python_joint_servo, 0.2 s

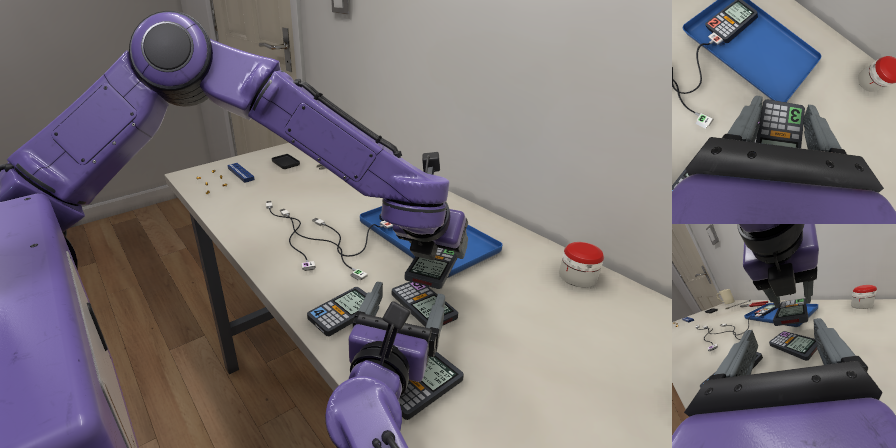R joints 47 41 102 123 -46 49 73, 508 33 863, 81 59 0, 59 -81 0, 80. L joints 130 3 40 88 71 70 89, 634 99 877, 60 34 -73, 49 -87 0, 59. Torso joints 610. Camera 154 -362 1299, 45 74 -50, 84 -54 -4
right.servo_j([0.817, 0.710, 1.779, 2.150, -0.803, 0.855, 1.280])
right.gripper.move(0.080)
left.servo_j([2.266, 0.045, 0.696, 1.543, 1.237, 1.221, 1.552])
left.gripper.move(0.059)
torso.move(0.610)

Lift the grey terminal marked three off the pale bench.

right.servo_j([0.860, 0.633, 1.779, 2.051, -0.763, 0.829, 1.282])
left.servo_j([2.300, 0.041, 0.688, 1.575, 1.264, 1.301, 1.596])
left.gripper.move(0.049)
